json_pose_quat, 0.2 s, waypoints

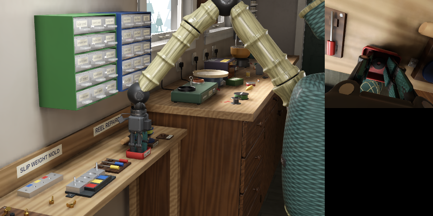R 712 -251 22, 0 0 -100, -33 -94 0, 38. Camera 536 1450 606, 5 -97 -23, -100 -5 1
{"arm": {"position": [0.712, -0.251, 0.022], "rotation": [0.001, 0.986, -0.168, 0.001], "gripper": 0.038}}

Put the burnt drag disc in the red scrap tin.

{"arm": {"position": [0.712, -0.251, 0.037], "rotation": [0.002, 0.986, -0.168, 0.002]}}
